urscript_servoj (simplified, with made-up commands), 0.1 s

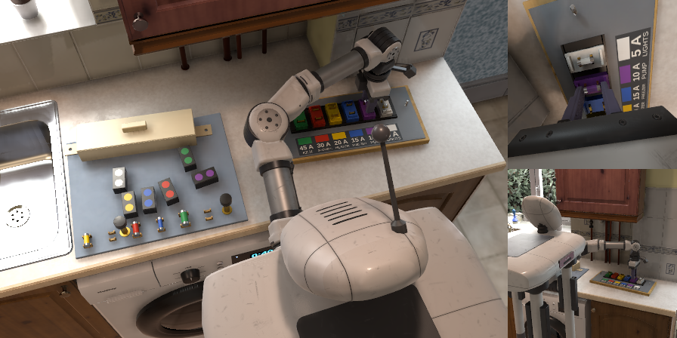R joints -2 105 93 76 75 90 23, 723 -358 65, 0 0 -100, -99 12 0, 31. Torso joints 615. Base. Camera -58 200 1252, 49 -14 -86, -30 -95 -1
servoj([-0.0414, 1.8326, 1.6269, 1.3350, 1.3027, 1.5736, 0.4089])
rq_move(184)
set_torso([0.615])
set_base([0.000, 0.000, 0.0000])

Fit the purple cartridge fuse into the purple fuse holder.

servoj([-0.0412, 1.8341, 1.6259, 1.3341, 1.3015, 1.5752, 0.4092])
rq_move(158)
set_base([0.000, 0.000, 0.0001])
